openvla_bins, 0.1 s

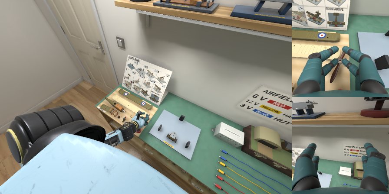R 469 17 164, 36 -52 78, 92 34 -20, 112, tips 19 -66 131, 19 66 131, -19 66 131, -19 -66 131. L -10 141 727, 42 -20 88, 86 39 -32, 8, tips 19 12 131, 19 -12 131, -19 -13 131, -19 12 131. Base. Head 33 52. Camera 729, 0 -62 -79

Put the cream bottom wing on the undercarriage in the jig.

128 128 128 128 128 128 255 128 128 128 128 128 128 128 128 128 128 128 128 125 130 128 128 134 135 18 128 128 128 128 128 128 128 128 128 128 128 128 128 128 128 128 128
